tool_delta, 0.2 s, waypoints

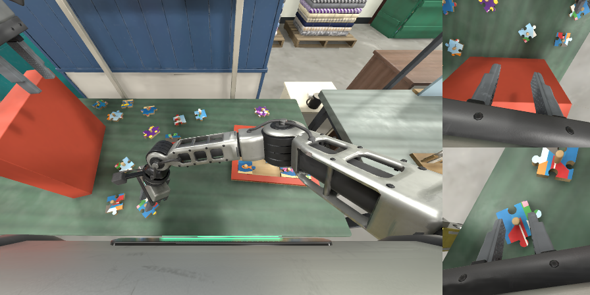R -242 495 112, -45 82 -36, -63 0 78, 33. L -399 189 300, 0 100 0, 7 0 -100, 44. Base. Head 0 57. Camera 533, 0 84 55, 100 0 0

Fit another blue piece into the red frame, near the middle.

R497500512501499500489 L500500500 B500500500
